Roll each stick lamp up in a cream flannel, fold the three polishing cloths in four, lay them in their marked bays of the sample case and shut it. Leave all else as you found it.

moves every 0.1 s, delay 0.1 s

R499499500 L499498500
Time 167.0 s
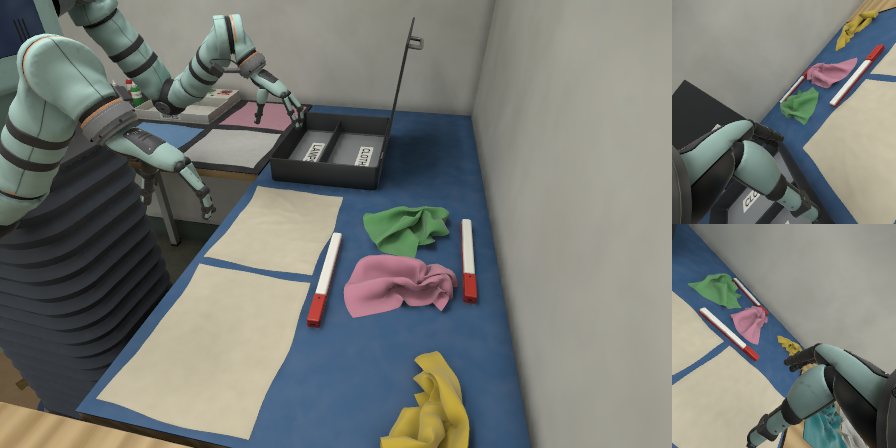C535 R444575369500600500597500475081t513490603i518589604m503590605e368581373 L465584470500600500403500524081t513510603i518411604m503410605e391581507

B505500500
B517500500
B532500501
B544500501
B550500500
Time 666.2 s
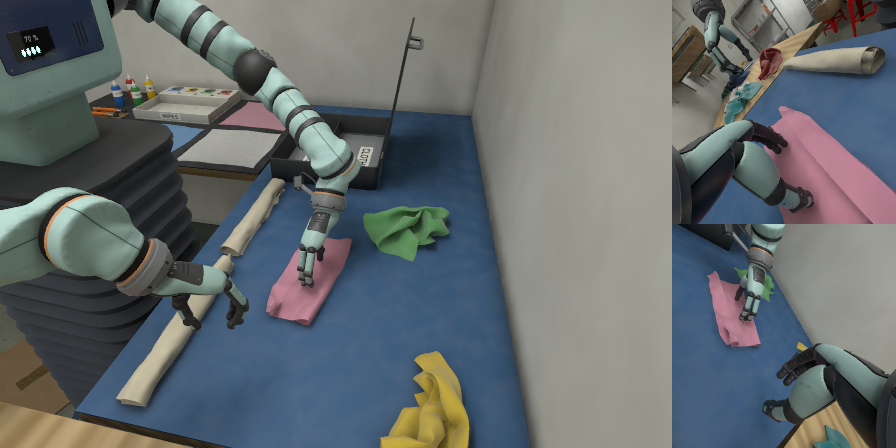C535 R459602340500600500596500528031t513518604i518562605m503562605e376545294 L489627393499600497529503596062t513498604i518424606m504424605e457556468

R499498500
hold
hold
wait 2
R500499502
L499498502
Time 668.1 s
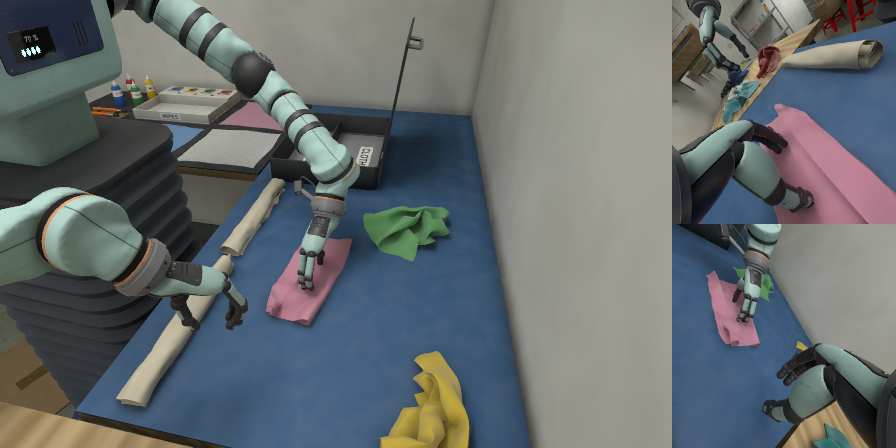C535 R459602340500600500596500527031t513518604i518562605m503562605e376545294 L489629393499600497529503596062t513498604i518424606m504424605e456557467

Lt500495501m500501500
Lt501490500i500504500m500503499
Lt501484500i499507500m500504499
Lt501484500i499507500
Lt501484499i500507500m500505500
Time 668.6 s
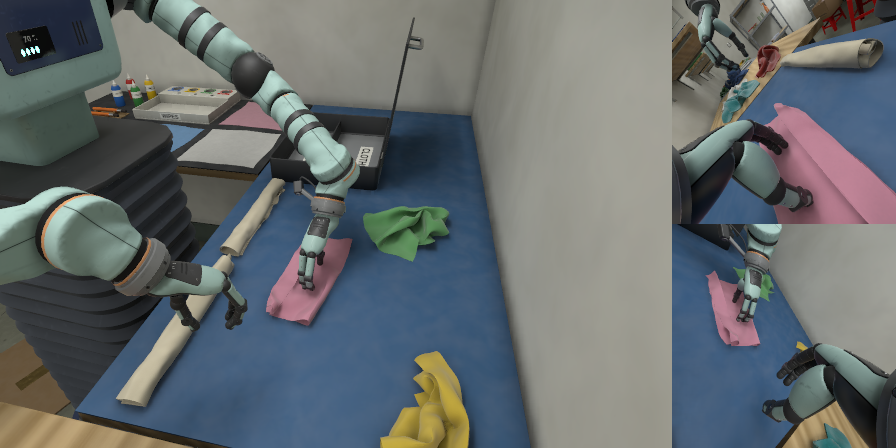C535 R459602340500600500596500527031t513518604i518562605m503562605e376545294 L489629393499600498529502596056t513496604i518427606m504427605e456557466

Lt501485498i500506499m500505500
Lt500489499m500505500
Lm500504500
Lt500499500m500502500
L499500501t500504500i500497500m500499500
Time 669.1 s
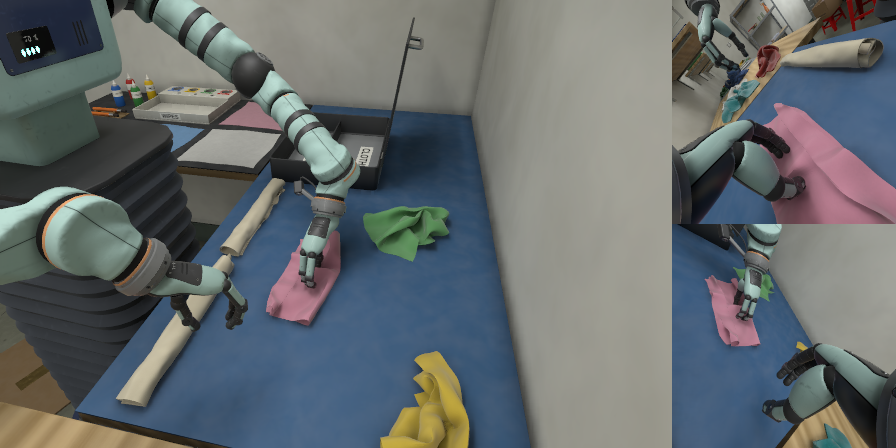C535 R459602340500600500596500527031t513518604i518562605m503562605e376545294 L489629393499600498529502596036t513483604i517436605m504433605e456557466

Lt500507501i500496501m500497501
Lt500507501
Lt500508501
Lt500508501
Lt499508501
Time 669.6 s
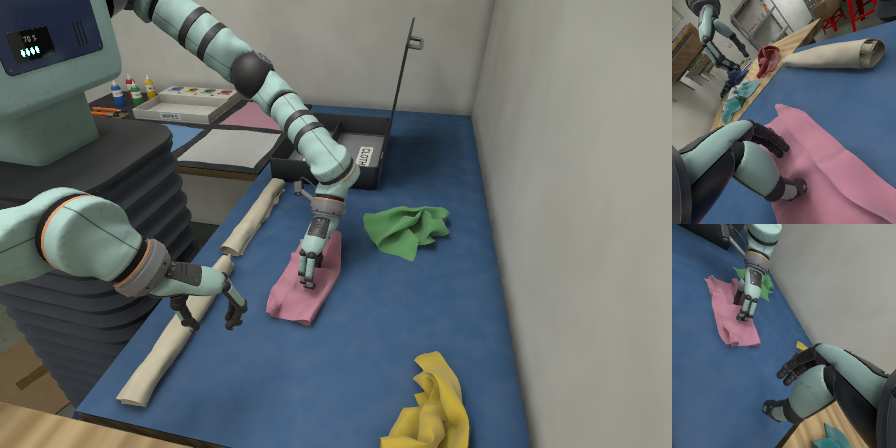C535 R459602340500600500596500527031t513518604i518562605m503562605e376545294 L489629393499600498529503596042t513486604i517432606m504431606e456557466

Lt499506500i500502499m500502499
Li500502500m500502500
Lt500501500i500502500m500503500
L499502502t500497500i500502500m500501500
L499501502t500491499i500505499m500502499
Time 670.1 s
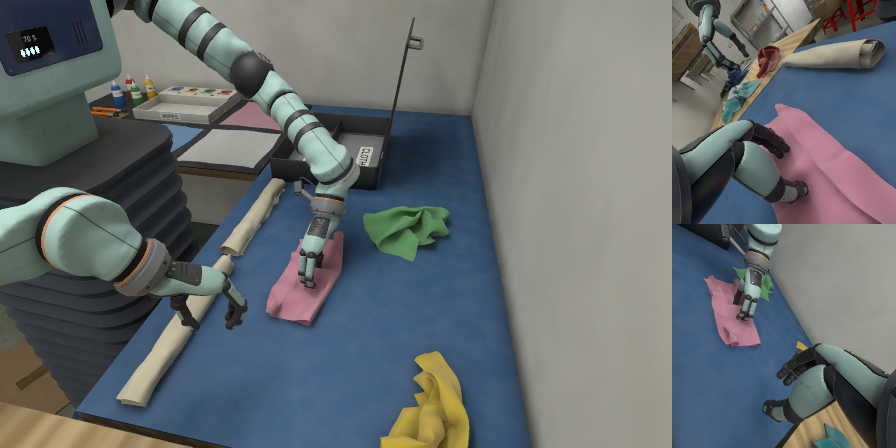C535 R459602340500600500596500527031t513518604i518562605m503562605e376545294 L489629393499600498529503596042t513488604i517434606m504433605e456557466

Lt501486498i500509499m500504499
Lt501485498i500508499m500504499
Lt501487498i500507499m500505500
Lt501490498i500506499m500505500
Lt500493499m500505500
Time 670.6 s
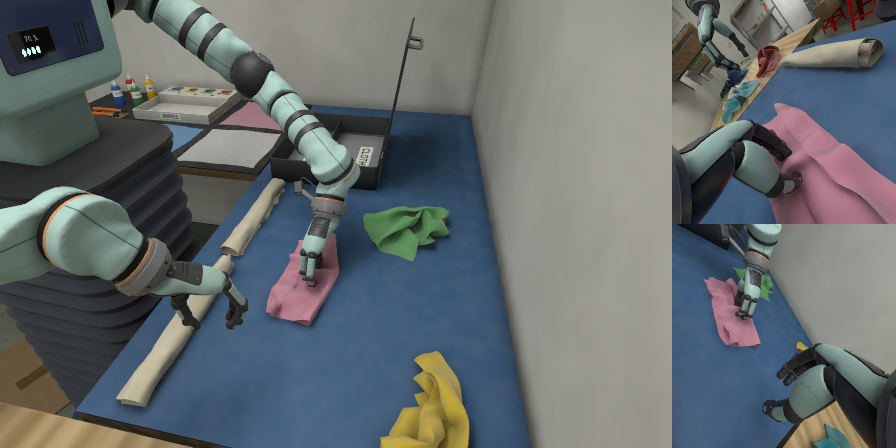C535 R459602340500600500596500527031t513518604i518562605m503562605e376545294 L489629393499600498529502596021t513475603i517444604m504439604e456557466

Lt500497500i500502500
Lt500501501
Lt500503501i500499501
hold
Lt499504502i500499501m500501501
hold
Lt499504501
Lm500501500
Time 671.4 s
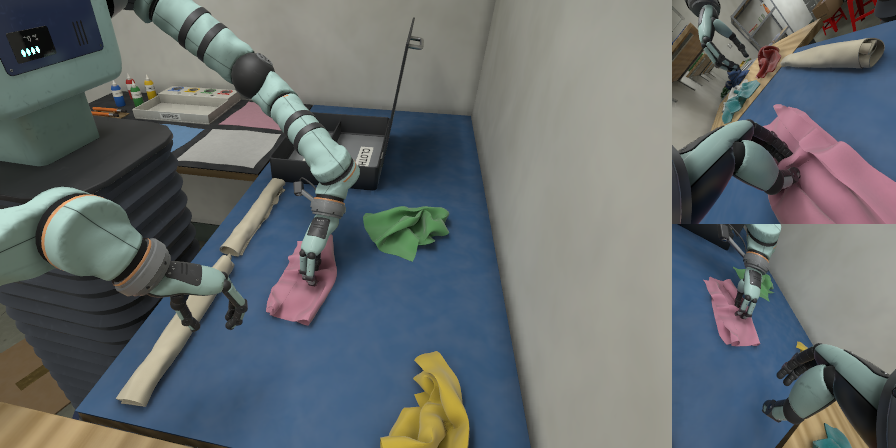C535 R459602340500600500596500527031t513518604i518562605m503562605e376545294 L489629393499600497529503596015t513471603i517446605m504443605e455557466

hold
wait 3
Lt500504501i500498500m499500500
L500500503t500505501
Lt500512501i500491500m500493500
L500500503t500507501i500497500m500498500
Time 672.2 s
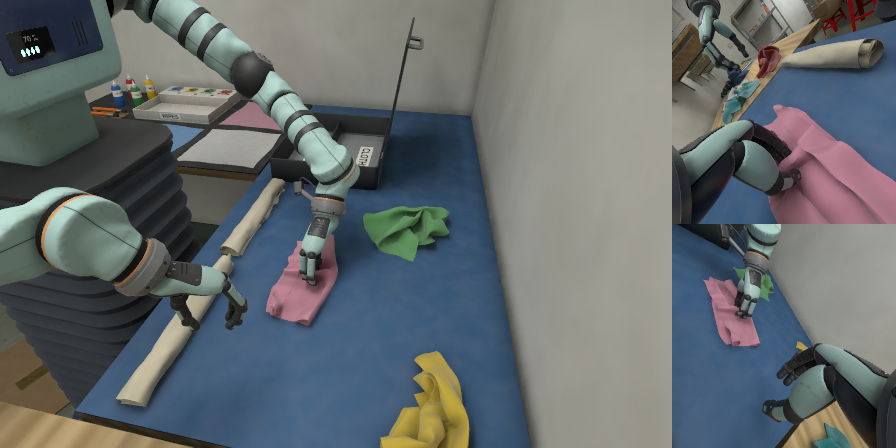C535 R459602340500600500596500527031t513518604i518562605m503562605e376545294 L489629393499600497529503596017t513473603i517444605m503443605e455557466

L500500503t500513501i500493500m501493500
L500500504i500498500m500499500
Lt499517501i500493500m500493500
L499501503t499513501i500499500m500499500
L499501503t499517500i500494500m500494500
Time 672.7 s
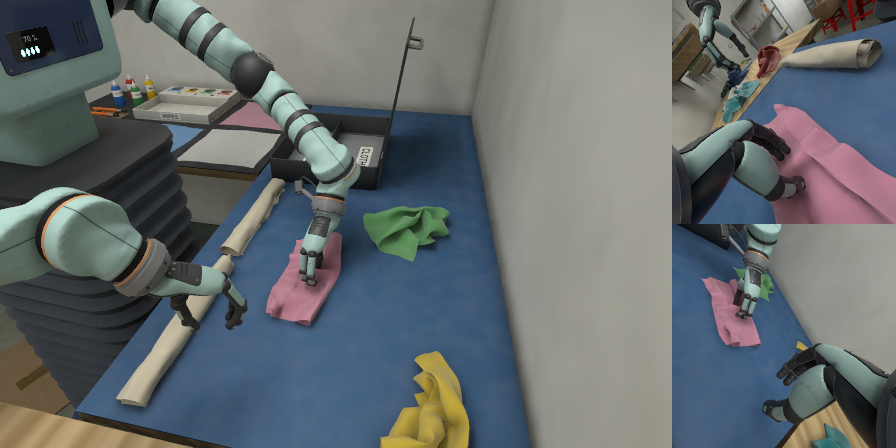C535 R459602340500600500596500527031t513518604i518562605m503562605e376545294 L489629394499600497529503596036t513484604i517436605m503436605e456557467

L500501504t500513500i500498500m500499500
Lt500518499i500493500m500493500
Lt500513499i500497500m500497500
L499501504t501515498i500493500m500493500
hold
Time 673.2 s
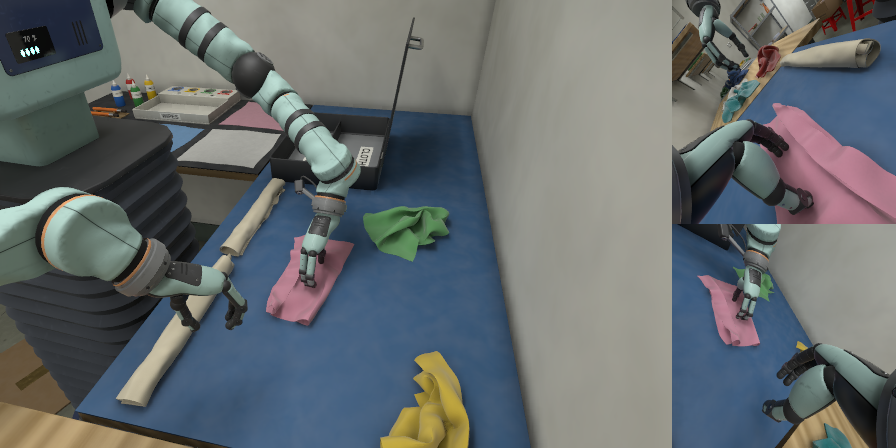C535 R459602340500600500596500527031t513518604i518562605m503562605e376545294 L489629394499600498529502596057t512499604i517430605m503430605e456557467

L500500503t501509498i500494500m500494500
L500500503t501505499m500494500
Lt500501500m500494500
Lt500498501
Lt500496501m500495500
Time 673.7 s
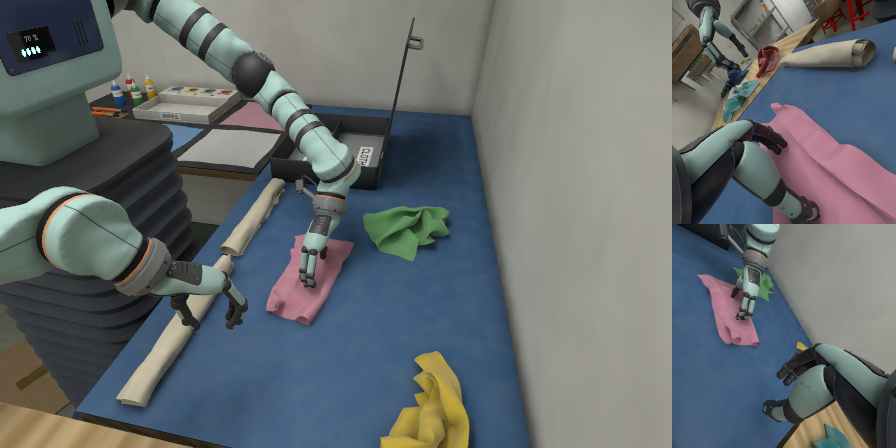C535 R459602340500600500596500527031t513518604i518562605m503562605e376545294 L490630395499600497529503596071t513508602i517424605m504425605e456557468

Lt500494501m500496501
L499498501t500492502i500503501m500501501
L499496501t500487502i500506500m500505500
L499494501t500484502i500509500m500507500
L499490501500501500500t500485501i500508500m500506500
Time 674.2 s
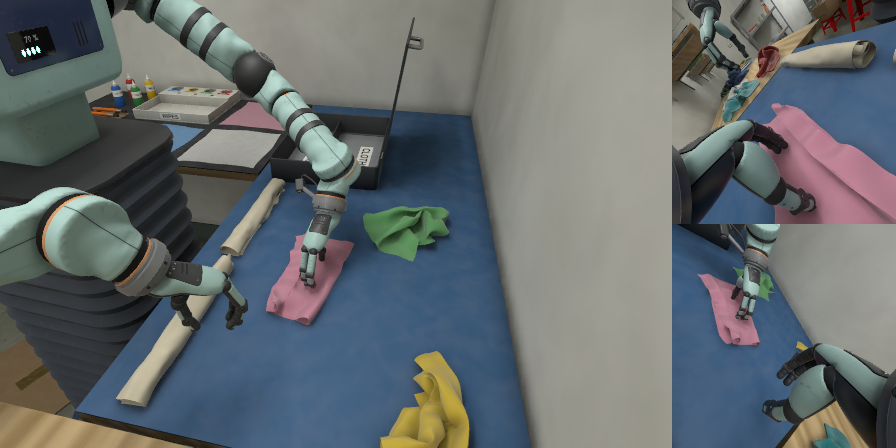C535 R459602340500600500596500527031t513518604i518562605m503562605e376545294 L490629395499600497529503596060t513498605i517428605m504425605e456557469

L499488502t500500499i500496500m500499500
L498488502
L499490502m500497500
hold
L499497501
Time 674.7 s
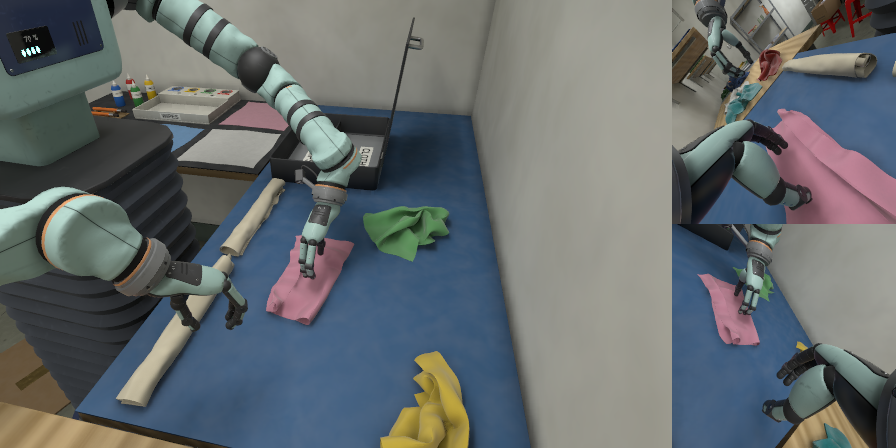C535 R459602340500600500596500527031t513518604i518562605m503562605e376545293 L490624396499600498530502596057t513495604i517426605m503425605e457555472

hold
hold
L501497507t500498500i500502500m500502500
L502496513t500494500i500503500
L503495518500499500500t500497500i500502500
L504494521t500496500i500501500
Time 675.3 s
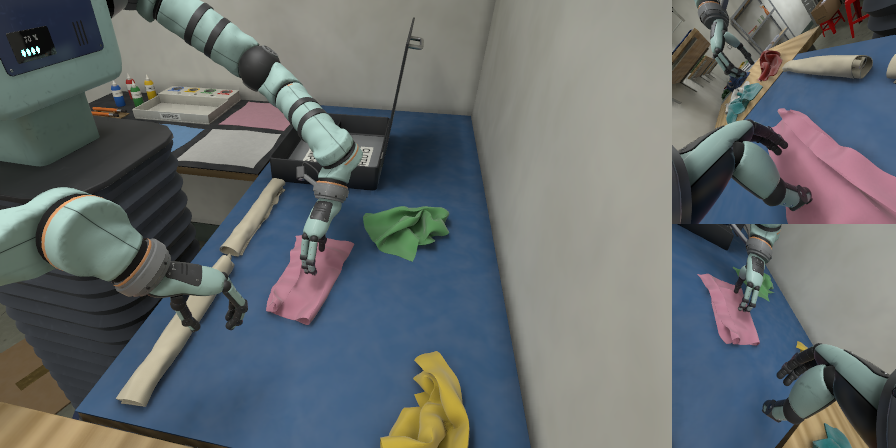C535 R459602340500600500596500527031t513518604i518562605m503562605e376545294 L490623398499600498529502596055t513494604i517427605m504426605e458555475

L505494523500499500500t500492500i500505500m500503500
L505494524t500497500m500505500
L505494525500499500500t500497500i500502500m500501500
L505494525500498500500i500501500m500502500
L505493525i500501500
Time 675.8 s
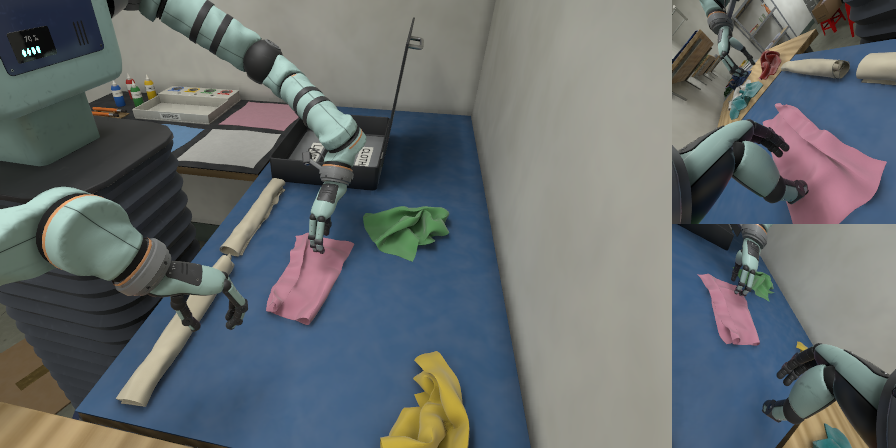C535 R459602340500600500596500527031t513518604i518562605m503562605e376545294 L493621410500600498527502596044t513488604i517432605m504430605e458554486

L505493524500499501500t500495500i500504500m500503500
L505494522t500499500m500504500
L504495519500499500500t500497500m500502500
L503496516t499500500i500502500m500502500
L502496513t500499500
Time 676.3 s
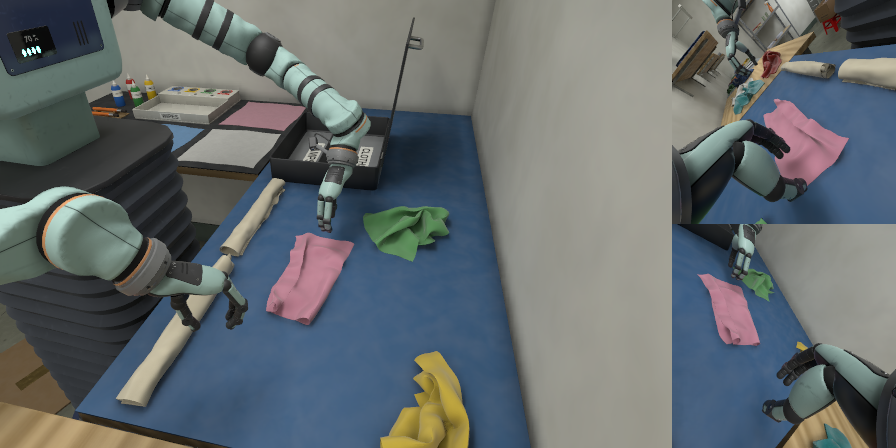C535 R459602340500600500596500527031t513518604i518562605m503562605e376545294 L496618423499600498525502597039t513485604i517435605m504433605e457552495

L501497508t500494499i500505499m500503499
Lt500499500i500501500m500501500
Lt500501500m500502500
hold
hold
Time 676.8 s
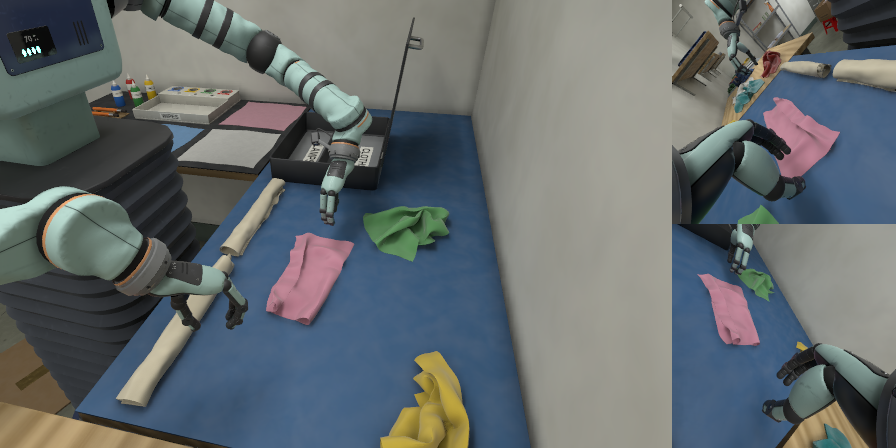C535 R459602340500600500596500527031t513518604i518562605m503562605e376545294 L497617426499600498525502597035t513484604i517437605m504436605e457552497

hold
R501500504500501500500 L498499500499496500500
R503502507500502500500i500499500m500499500 L498499499499491500500
R504503510500503500500 L498499499500489500500e499497507
R504503511500504499500i500501500m501500500 L497499498500488500500i500501500
R505504512500504499500i500499500m500499500 L497499498500487500500i501500500m500501500
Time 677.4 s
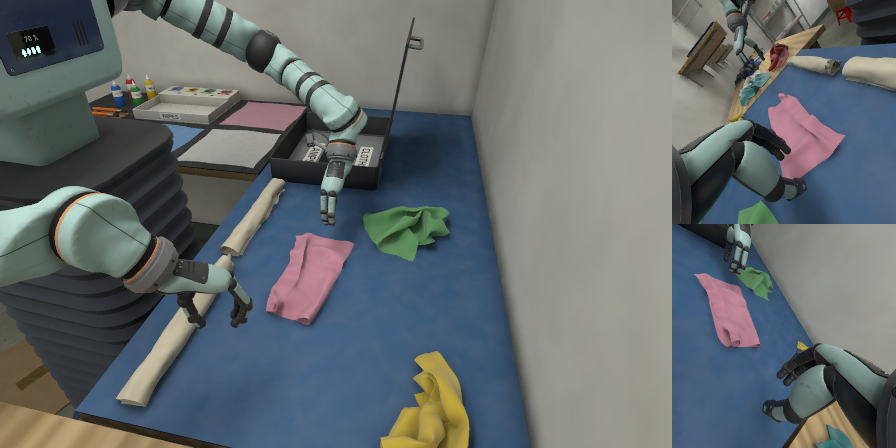C535 R461603342500600500597500524031t513518604i518561605m503561605e378548295 L497618426499600497514503599036t513485604i517437605m504436605e456551500

R506505513500504500500t500501500i501500500 L497499498500486500500m499500500
R506505513500504500500i500499500 L497499498500484500500t500496500i500503500m500501500
R506506514500505499500 L497500498500483499500t500500501i500501500m500499500
R507506515499505499500i500499500 L497500497499483499500t500496500i499503500m500502500
R507506515499505499500i500501500 L496499497499482500500t500501500i500499500m500501500
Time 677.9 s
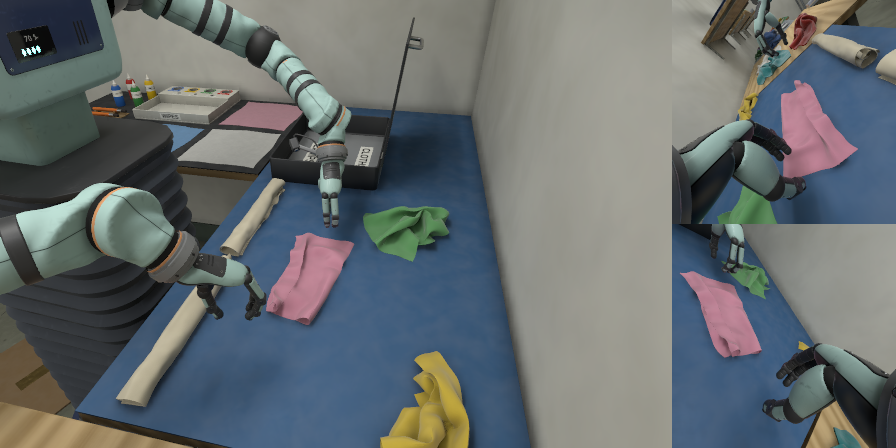C535 R464607349500600501599499516029t513518604i518561605m503560605e382556301 L496618424500600498485502599033t513483604i518439605m503437605e455550505

R507506515500505499500t500504500i500498500m500499500 L497499497500481500500
R507506516500505499500t499500500i500501500m501500500 L496500497500482500500t500501500
R507506516500505499500t500504500i500497500m500499500 L496500496500482500500
R507506515500505500500t500499500i500501500 L497499496500481500500i500501500
R508506515500505500500i500499500 L497500497500481499500
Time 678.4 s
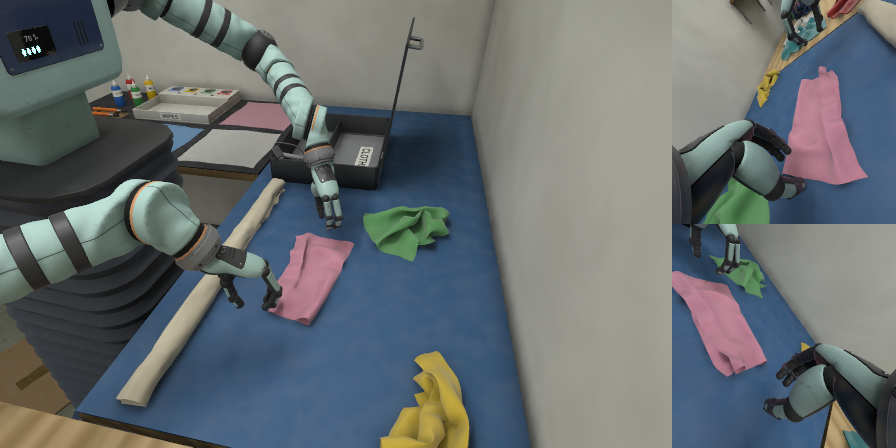C535 R469611358502600500600498507027t513520604i518560605m504560605e387564310 L494619422501600498452503588033t513483604i518438605m503438605e451554506

R508506515500505499500t500499500 L496500497500482499500
R507506515500505499500i500499500 L497500497500483500500m500501500
R506505514500505499500i500501500 L497500497500483500500m501500500
R506505512499504499500i500499500m500499500 L497499498500484499500t500499500m500501500
R505505512499504499500i500501500m501500500 L497499498500486499500t500499500m500499500
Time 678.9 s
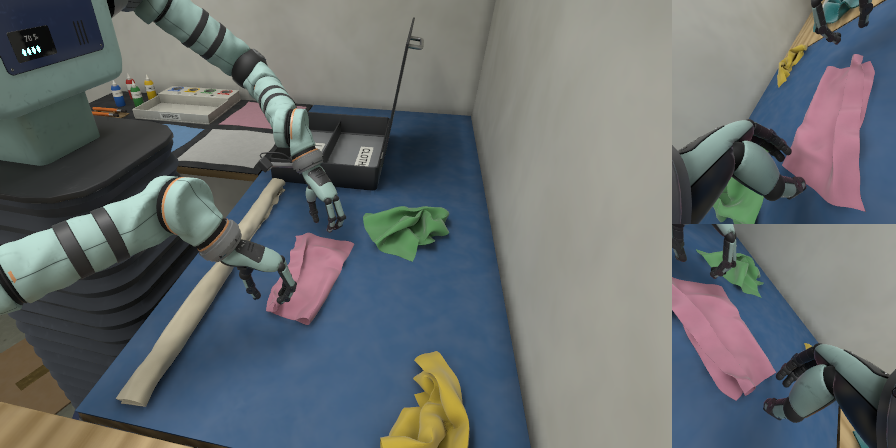C535 R473615366502600500600498497027t513520604i518559605m503559605e391570319 L493619421502600498425503567032t513483604i518439605m504438605e444563503

R504504511500504500500t500505500i500497500m500499500 L497499498500487499500m500501500
R504503510500503500500t500501500i500498500 L497500498500488500500m500499500
R503503508500502499500t500503500m500499500 L498499497500490500500m500501500
R502502507500502499500t500499500 L498499498501492500500
R501500504t500499500
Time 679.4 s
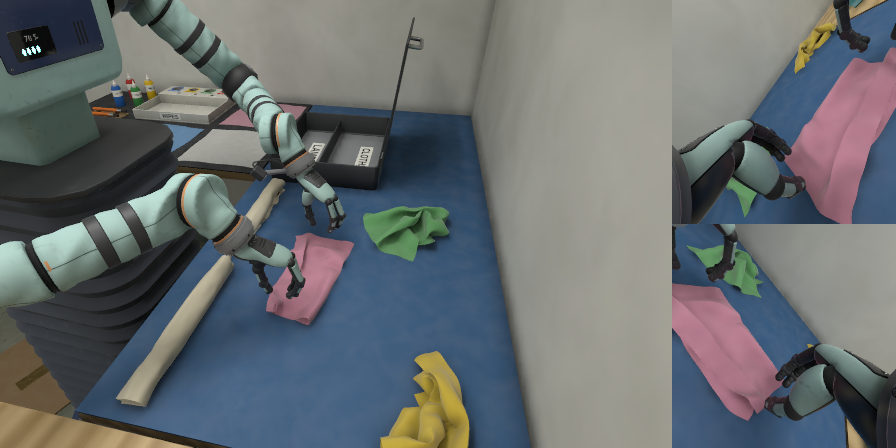C535 R476618371503600499600497491023t513522605i518557605m503558605e394573326 L492619419502600498412503547032t513483604i518439605m504438605e439570498

L498499500500499499500
hold
hold
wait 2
R499499499 L500499499
hold
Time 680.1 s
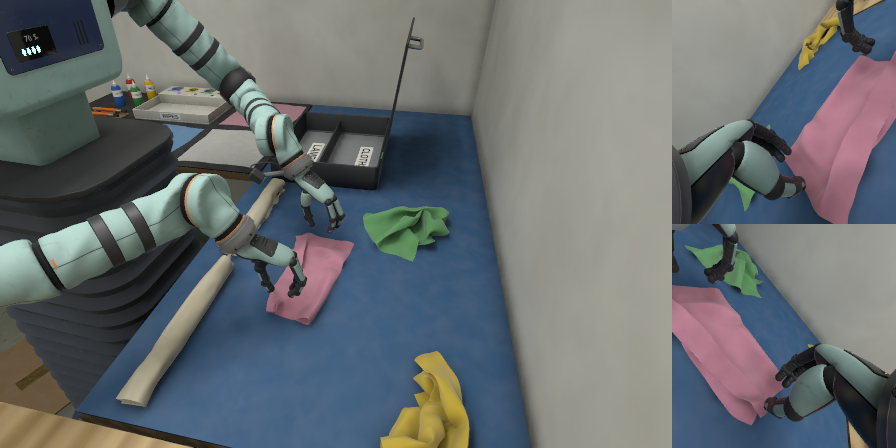C535 R477619372503600499599497490024t513521605i518557605m504558605e394574328 L492619419503600499410503543031t513483604i518439605m504439605e438571497

R499499499 L499498499
hold
hold
hold
R499501502500501500500 L499502500500499500500
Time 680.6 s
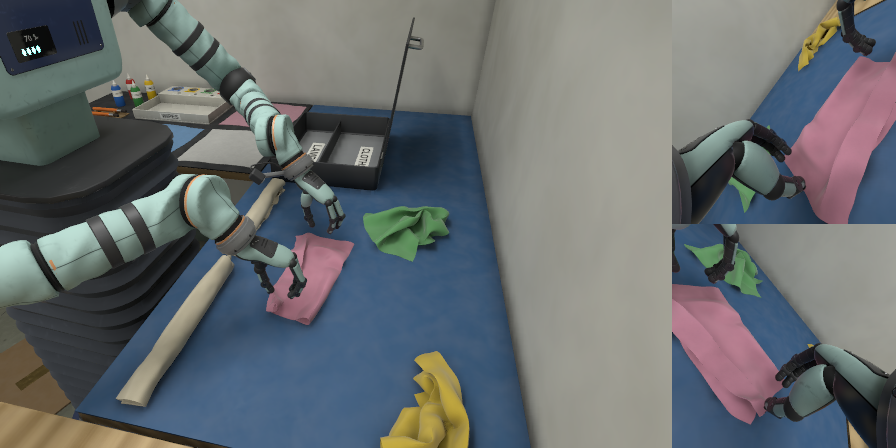C535 R477619372503600499599497490024t513521605i518557605m504558605e394574327 L492619419503600499410503543031t513483604i518439605m504439605e438571497

R500504503500502500500 L499504500500498501500
R500507503500503500500 L499506500500497501500
R501508504500503500500 L499507499500496500500
R501508505500503500500e504502506 L499508499500496500500
R501508505500504500500 L499508499500496500500
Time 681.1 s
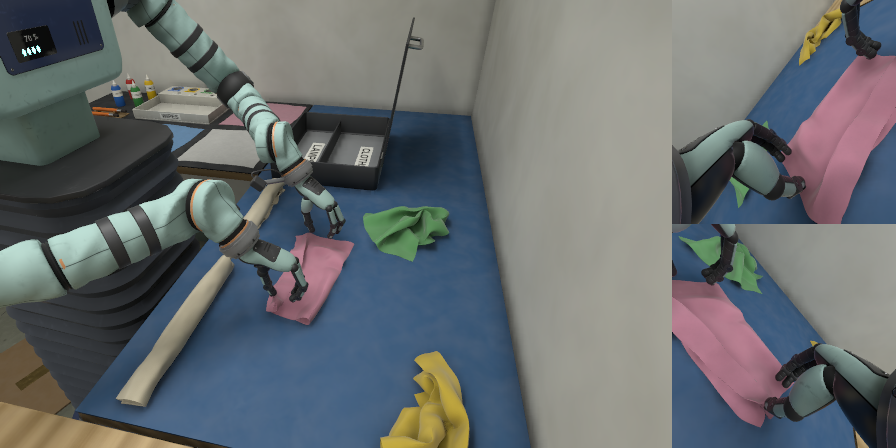C535 R477623374502600499599498485024t513521605i518557605m504558605e395575330 L492623418502600499408503539031t513483604i518439605m504439605e437573495

R501508504500504500500 L498508499500496501500
R500507504501503500500 L499507499501496501500
R500506503500502500500 L499505499500496500500
R500505503500502500500 L499504500
L499502500500499500500
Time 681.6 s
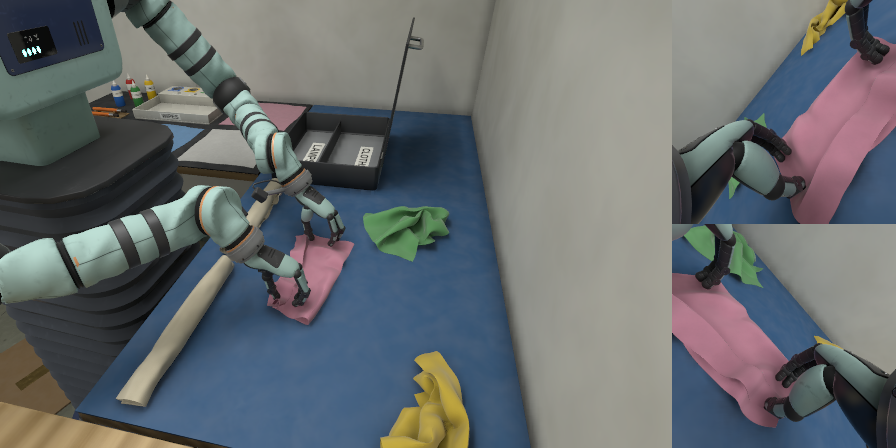C535 R478628376502600500598498479024t513521605i518557605m504558605e396577334 L492628418501600499405501532031t513483604i518439605m504439605e435575492

R499499501
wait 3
R499499500
hold
L499500500
hold
R499499500
